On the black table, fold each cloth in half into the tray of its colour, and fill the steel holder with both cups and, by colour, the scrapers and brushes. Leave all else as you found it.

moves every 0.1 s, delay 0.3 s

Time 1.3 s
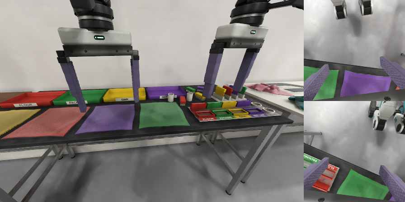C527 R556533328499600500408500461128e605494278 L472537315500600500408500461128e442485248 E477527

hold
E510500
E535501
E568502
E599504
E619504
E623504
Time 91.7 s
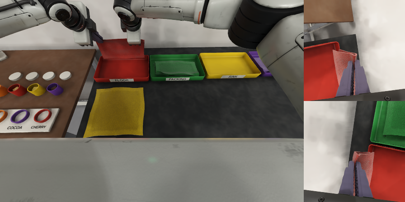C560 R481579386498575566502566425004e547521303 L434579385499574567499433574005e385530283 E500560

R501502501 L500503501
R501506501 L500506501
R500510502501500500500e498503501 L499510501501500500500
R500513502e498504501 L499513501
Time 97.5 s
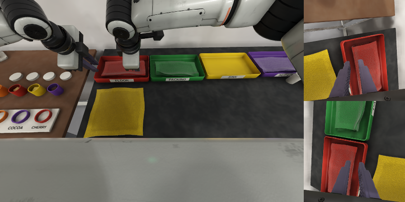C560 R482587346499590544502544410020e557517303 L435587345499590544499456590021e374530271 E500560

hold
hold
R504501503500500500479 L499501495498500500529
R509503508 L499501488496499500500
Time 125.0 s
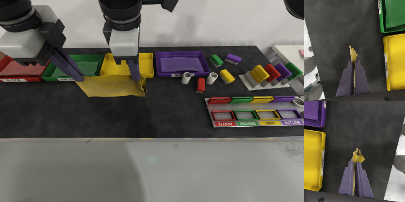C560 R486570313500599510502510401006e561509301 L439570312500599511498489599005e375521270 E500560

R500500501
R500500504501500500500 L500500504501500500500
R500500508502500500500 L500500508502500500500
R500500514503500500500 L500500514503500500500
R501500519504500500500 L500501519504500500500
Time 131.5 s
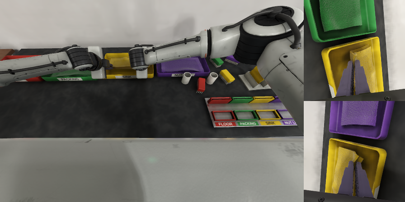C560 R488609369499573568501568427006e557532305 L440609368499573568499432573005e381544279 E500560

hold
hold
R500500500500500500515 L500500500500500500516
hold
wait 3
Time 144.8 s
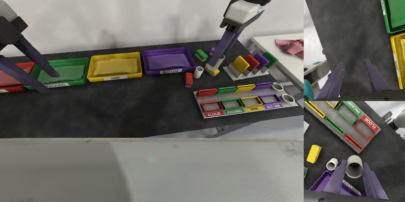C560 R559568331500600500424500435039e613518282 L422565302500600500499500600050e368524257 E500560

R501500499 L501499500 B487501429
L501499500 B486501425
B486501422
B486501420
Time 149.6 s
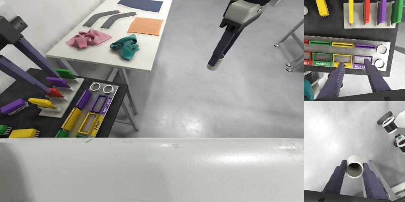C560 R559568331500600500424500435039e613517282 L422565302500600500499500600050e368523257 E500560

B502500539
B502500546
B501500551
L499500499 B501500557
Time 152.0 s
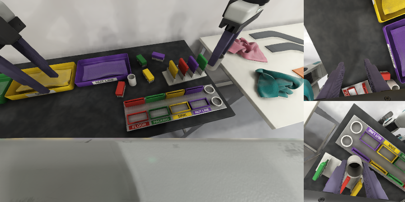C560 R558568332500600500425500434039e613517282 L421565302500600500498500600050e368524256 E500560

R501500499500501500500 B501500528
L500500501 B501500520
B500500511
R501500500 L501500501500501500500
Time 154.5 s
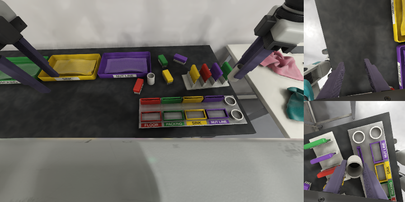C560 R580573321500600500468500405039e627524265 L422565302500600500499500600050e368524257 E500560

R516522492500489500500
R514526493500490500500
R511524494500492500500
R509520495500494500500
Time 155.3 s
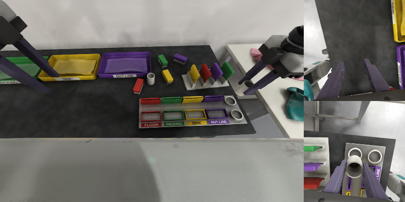C560 R593588314500600500500500400039e634530251 L422565302500600500499500600050e368524257 E500560

hold
hold
R499505500
R499511500
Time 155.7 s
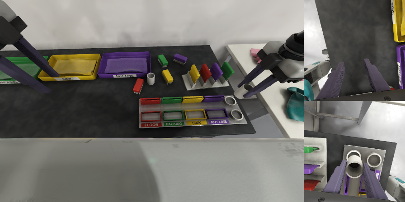C560 R594591313500600500503500400039e634531250 L422565302500600500499500600050e368524257 E500560

R500516500
R500518501
R499517501
R499514501e500499500 Le500500500
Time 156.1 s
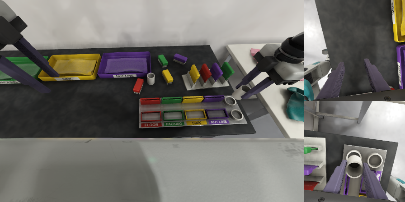C560 R594594313500600500503500400039e634532250 L422565302500600500499500600050e368524257 E500560

R500510500
R499506500
R499504500
hold
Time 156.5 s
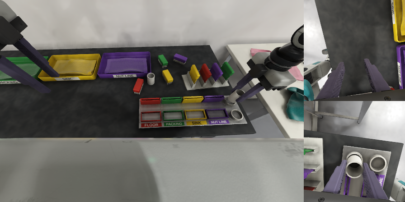C560 R594601314500600500503500400039e634533250 L422565302500600500499500600050e368524257 E500560

hold
hold
R501502500
R501505500
R501507499
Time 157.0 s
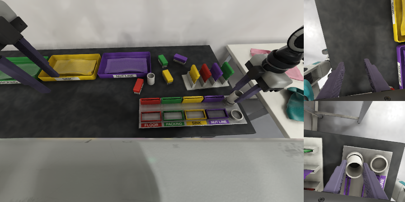C560 R593602314500600500503500400039e634533250 L422565302500600500499500600050e368524257 E500560

R500506499
R500503500
hold
hold
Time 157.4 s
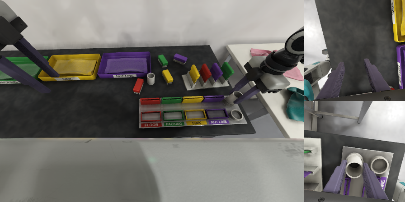C560 R594605314500600500503500400039e634533250 L422565302500600500499500600050e368524257 E500560

hold
R500504500
R500507500
R500508500
R500507500
hold
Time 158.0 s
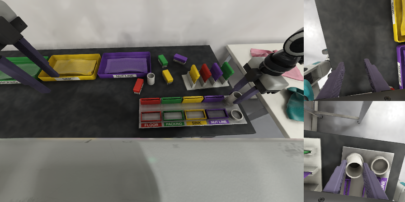C560 R594606314500600500503500400039e634533250 L422565302500600500499500600050e368524257 E500560

hold
hold
R500503500500500500517
R500501500
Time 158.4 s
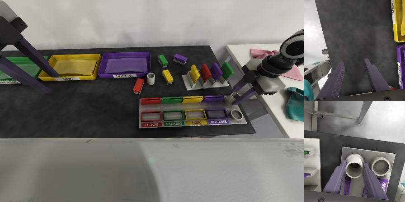C560 R594607314500600500503500400039e634534251 L422565302500600500499500600050e368524257 E500560

hold
hold
R500500499
hold
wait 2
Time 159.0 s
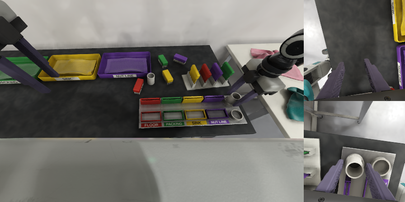C560 R594607314500600500503500400056e634534250 L422565302500600500499500600050e368524257 E500560

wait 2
R500494500
R500487500
R500478500
R499471501
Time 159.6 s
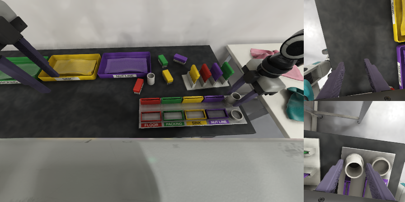C560 R594607314500600500503500400056e634534250 L422565302500600500499500600050e368524257 E500560

R495466501
R490464502
R479471503500503500500
R467482505499506500500e490490525
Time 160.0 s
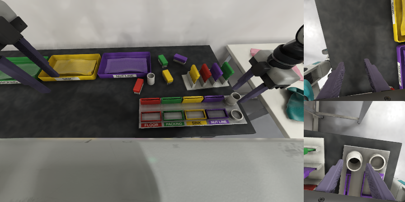C560 R593596314500600500503500400056e634532250 L422565302500600500499500600050e368524257 E500560

R458491507499508500500
R453495508500508500500
R451497507500508500500
R451497506500508501500
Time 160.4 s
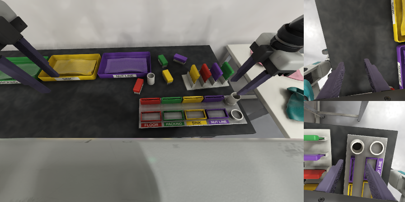C560 R580585316500600500495500400056e630528260 L422565302500600500499500600050e368524257 E500560

R452497507500508501500e475492533
R452497508500508501500e471490533
R451497508500509500500
R451498508500509500500
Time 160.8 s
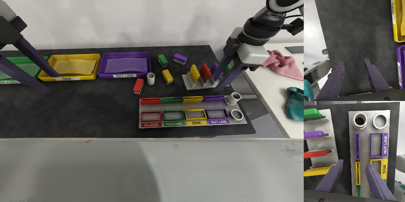C560 R561584318500600500485500401056e623526272 L422565302500600500499500600050e368524257 E500560

R453499511500508501500
R455500516501508501500
R457502521501509501500
R459503525500510500500e460497520
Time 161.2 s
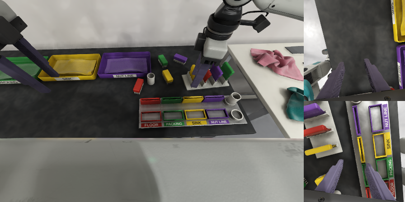C560 R540583322501600499472500404056e608523287 L422565302500600500499500600050e368524257 E500560

R460504527500510500500e457497518
R460504529501510501500e457499515
R460505529501510501500
R462505528501510500500
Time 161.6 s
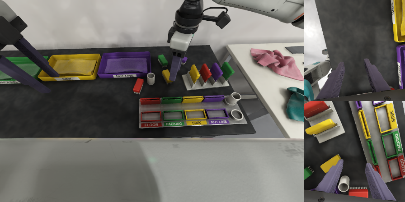C560 R521583332501600499458499409056e590522298 L422565302500600500499500600050e368524257 E500560

R468507524502508500500
R475510518502506500500
R486515511501504501500
R495518505
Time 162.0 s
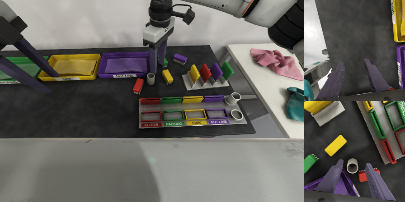C560 R504586343500600499445499416056e569522304 L422565302500600500499500600050e368524257 E500560

R500516503
R501512501
R501506500
R500502500
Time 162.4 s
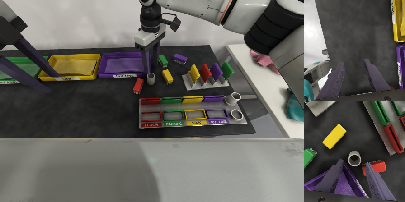C560 R498593347500600499441499419056e560527305 L422565302500600500499500600050e368524257 E500560

hold
hold
R500505500
R499510499
R499516499
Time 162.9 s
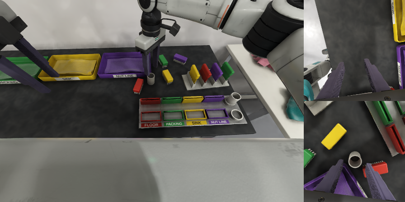C560 R498595347500600500441500419056e561528305 L422565302500600500499500600050e368524257 E500560

R499519499e500505500
R499520499e500506500
R500519499
R500517500
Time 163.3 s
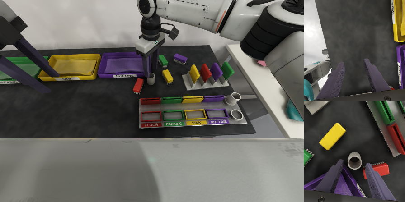C560 R498599347500600500441500419056e561530305 L422565302500600500499500600050e368524257 E500560

R500513500
R500509500
R500506500
hold
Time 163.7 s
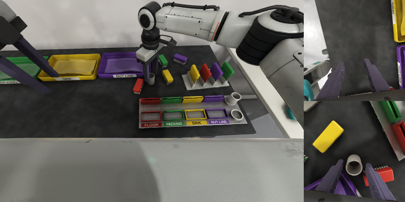C560 R498607347500600500441500419056e560533305 L422565302500600500499500600050e368524257 E500560

R500501500
hold
hold
R500500500500500499493
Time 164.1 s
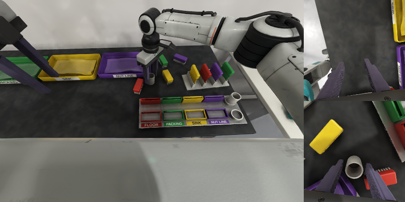C560 R498610347500600500441500419056e560535305 L422565302500600500499500600050e368524257 E500560

hold
R500500500500500500500
hold
R500500500500500500493
hold
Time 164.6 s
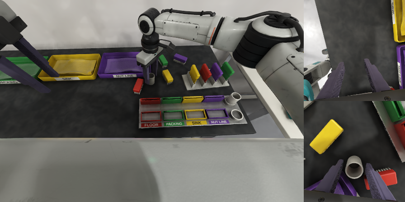C560 R498610347500600500441500419056e560535305 L422565302500600500499500600050e368524257 E500560

R500500500500500500493
hold
hold
hold
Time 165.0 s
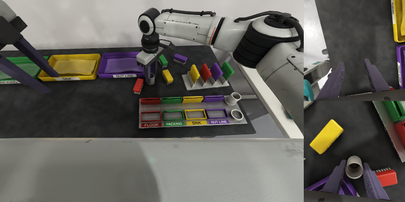C560 R498610347500600500441500419039e560535305 L422565302500600500499500600050e368524257 E500560

R500500500500500500493
R500500500500500500504
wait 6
R500494500
R500487500
R500478500
R500471500
R500463500
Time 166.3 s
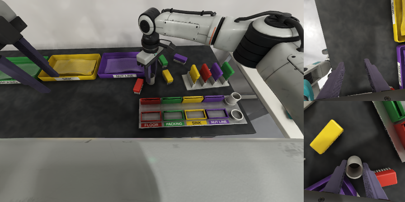C560 R498609347500600500441500419039e560535305 L422565302500600500499500600050e368524257 E500560

R502459499e500477499
R507464495500499500500
R514472490500497500500
R523483484499495500500
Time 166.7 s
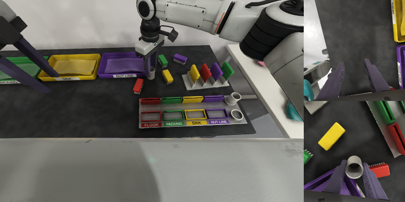C560 R498594347500600500441500419039e561526305 L422565302500600500499500600050e368524257 E500560

R530492479499493500500
R534497475499492500500
R536499474499492500500e542497489
R537500473499492500500
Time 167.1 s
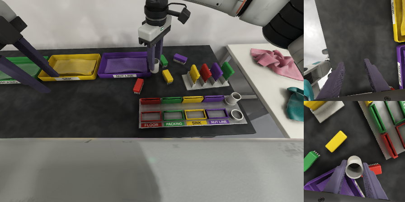C560 R504584343500600501445500417039e569522304 L422565302500600500499500600050e368524257 E500560

R538500473499492499500
R538501473499492499500
R537501474499492500500
R538501475499492500500
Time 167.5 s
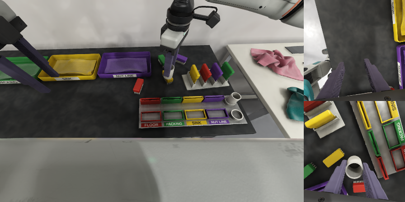C560 R519583332499600501455501411039e588521299 L422565302500600500499500600050e368524257 E500560

R539501477499492499500
R540502479499492499500e534503472
R541502481499492500500e532502469
R541502482499492500500
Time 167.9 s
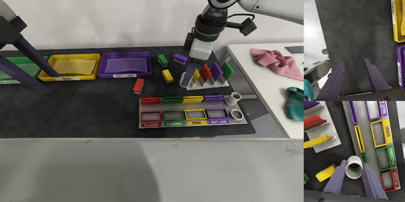C560 R536583321499600501466501406039e605523290 L422565302500600500499500600050e368524257 E500560

R542502482499493499500
R542502483499493499500
R542502483499492500500
R542502483500492500500
